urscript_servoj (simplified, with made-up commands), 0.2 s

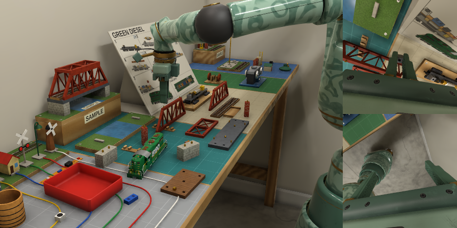R joints 22 128 -17 128 147 -85 46, 296 -415 292, 0 0 -100, 0 -100 0, 110. L joints 78 50 -85 80 109 -95 87, 531 339 64, 2 -1 -100, 47 -88 2, 12. Torso joints 369. Base. Camera -207 1180 421, 61 -72 -34, -76 -65 0
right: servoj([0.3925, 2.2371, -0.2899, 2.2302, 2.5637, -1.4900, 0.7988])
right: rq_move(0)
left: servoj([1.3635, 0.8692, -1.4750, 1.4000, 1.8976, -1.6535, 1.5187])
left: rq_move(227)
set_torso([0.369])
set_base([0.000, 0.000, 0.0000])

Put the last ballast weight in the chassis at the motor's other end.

right: servoj([0.3909, 2.2354, -0.2903, 2.2278, 2.5627, -1.4902, 0.7975])
left: servoj([1.4299, 0.8210, -1.4596, 1.4431, 1.9727, -1.7787, 1.3833])
left: rq_move(255)
set_base([0.000, 0.000, 0.0001])
